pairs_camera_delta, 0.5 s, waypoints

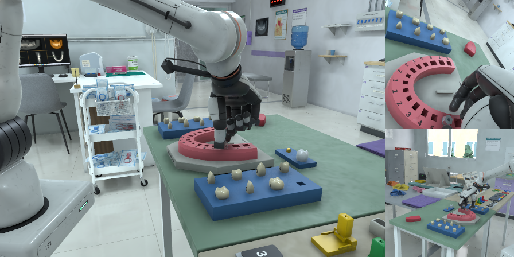R 83 42 725, 3 96 27, 37 -27 89, 14, tips 25 41 154, 25 92 157, 9 62 105, -14 57 93, -31 55 85. Base. Camera 301, -2 -96 -28

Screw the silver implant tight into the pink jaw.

position x=+0 y=+0 z=+2 rotation rx=-0.3 ry=-30.0 rz=-7.6 grip=-1 thumb thumb_x=+0 thumb_y=+0 thumb_z=+0 index index_x=+0 index_y=+0 index_z=+0 middle middle_x=+0 middle_y=+0 middle_z=+0 ring ring_x=+0 ring_y=+0 ring_z=+0 little little_x=+0 little_y=+0 little_z=+0 | base forward=+0 left=+0 turn_left=+0.0
